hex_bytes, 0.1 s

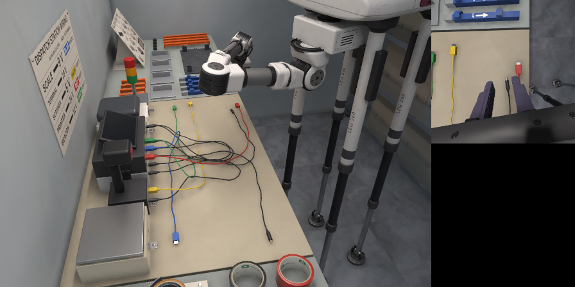R 59 664 1449, -16 90 40, 93 0 37, 30. Base. Camera 1649, -1 57 82, 100 2 0

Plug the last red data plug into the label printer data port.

7E08598E47E5809839BB0800800800
